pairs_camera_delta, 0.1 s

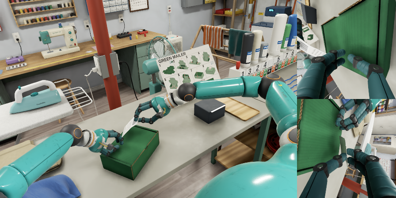R -41 82 886, -80 46 37, -58 -73 -35, 0, tips 0 -6 145, 12 7 147, -12 7 146. L -128 186 865, 52 29 80, -38 92 -9, 5, tips 0 11 145, 12 -11 147, -12 -11 147. Base. Camera 674, -9 -86 -49

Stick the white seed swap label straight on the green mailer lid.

R: position x=-3 y=-7 z=-3 thumb thumb_x=+0 thumb_y=+8 thumb_z=-4 index index_x=+0 index_y=-6 index_z=-2 middle middle_x=+0 middle_y=-5 middle_z=-2 | L: position x=+0 y=+3 z=+2 rotation rx=-0.3 ry=+0.0 rz=+0.0 grip=+7 thumb thumb_x=+0 thumb_y=+6 thumb_z=+2 index index_x=+0 index_y=+0 index_z=+0 middle middle_x=+0 middle_y=+0 middle_z=-1 | base forward=+0 left=+0 turn_left=+0.0
